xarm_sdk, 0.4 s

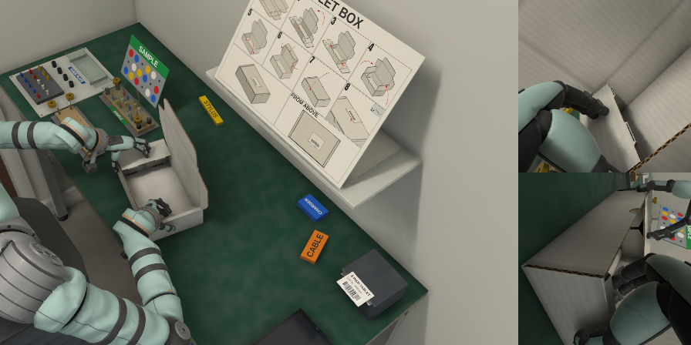R 412 -24 44, 60 -16 -78, 27 96 1, 33, tips 14 13 104, 17 58 104, 3 60 103. L 434 183 65, 22 -3 -97, -96 16 -23, 79, tips 14 8 103, 18 -80 106, 4 -88 105. Base. Camera 11 -763 1216, 45 47 -76, 77 -63 6
right.set_servo_cartesian([412.1, -23.7, 43.7, 179.6, 38.6, 164.2])
right.set_gripper_position(353)
right.move_thumb(13.6, 13.1, 104.4)
right.move_index(17.0, 57.9, 103.7)
right.move_middle(3.3, 60.4, 103.3)
left.set_servo_cartesian([433.7, 182.7, 65.3, -167.0, 0.4, -99.2])
left.set_gripper_position(834)
left.move_thumb(14.1, 8.0, 102.8)
left.move_index(18.1, -79.7, 106.3)
left.move_middle(3.5, -87.8, 105.3)
base.move(0.0, 0.0, 0.0)

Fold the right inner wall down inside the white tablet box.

right.set_servo_cartesian([418.1, -33.3, 33.1, 181.9, 43.1, 167.1])
right.set_gripper_position(228)
right.move_thumb(13.4, 23.5, 103.2)
right.move_index(17.3, 54.6, 104.1)
right.move_middle(3.3, 59.0, 104.6)
left.set_servo_cartesian([433.4, 183.3, 51.7, -170.1, -0.1, -99.2])
left.set_gripper_position(674)
left.move_thumb(13.8, 4.1, 103.4)
left.move_index(17.9, -77.5, 106.7)
left.move_middle(4.3, -67.8, 107.3)
base.move(-0.1, -0.1, 0.0)
